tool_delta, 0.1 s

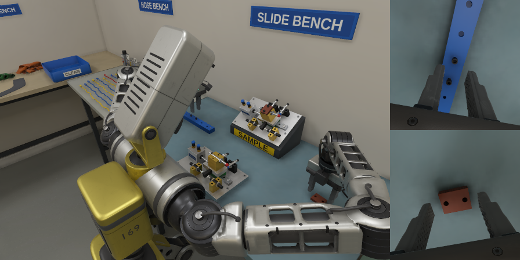R 369 627 532, 0 100 0, 56 0 -83, 58. L -33 572 1052, -1 100 0, -77 -1 -64, 28. Base. Camera 659, -3 55 83, 100 6 0

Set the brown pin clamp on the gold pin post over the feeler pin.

R498500518500500500500 L500500500500500500500 B500500500
